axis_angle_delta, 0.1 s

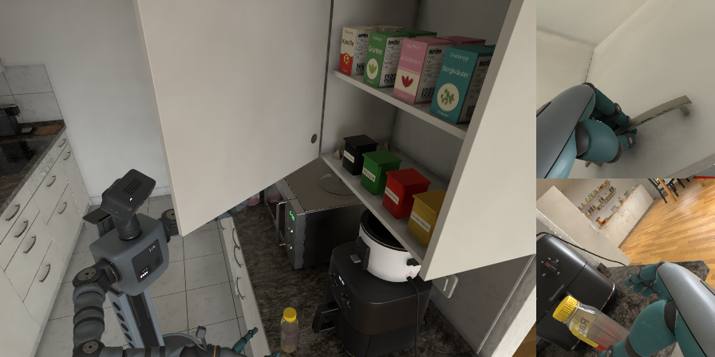R 639 -37 118, 35 93 -14, 94 -35 0, 90, tips 15 -6 125, 21 99 126, 4 99 125, -12 100 122, -28 100 105. L 497 324 552, 93 -21 31, 30 -7 -95, 0, tips 14 -44 123, 20 -53 126, 4 -50 124, -13 -50 122, -28 -58 110. Camera 929 -511 1025, -43 74 -51, 87 50 -1

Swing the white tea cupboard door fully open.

right position: 0.0 0.0 0.0; gripper: 8.9; thumb: 0.0 0.0 0.0; middle: 0.0 -0.1 0.0; ring: 0.0 0.0 0.0
left position: -2.2 0.9 -0.1; rotation: -0.07 -0.20 -0.98 6.6; thumb: 0.2 -1.3 -0.5; index: 0.0 1.2 -0.5; middle: 0.0 0.1 0.0; ring: 0.1 0.3 -0.2; little: 0.1 0.2 -0.1
